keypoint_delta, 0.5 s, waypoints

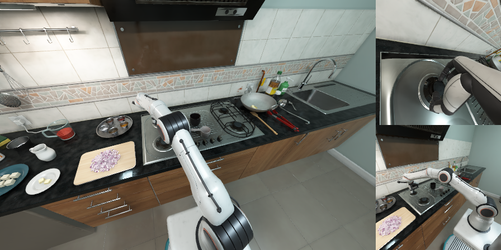R -229 664 788, 0 100 -3, 47 3 88, 24, tips 24 35 155, 24 97 156, 9 64 89, -14 61 80, -31 60 72. Base. Head -16 42. Camera 679, 0 67 74, 100 0 0

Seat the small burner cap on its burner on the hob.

R500505500507501515493500488t501513496i502489496m500500501r500500500l501500500 B500500500
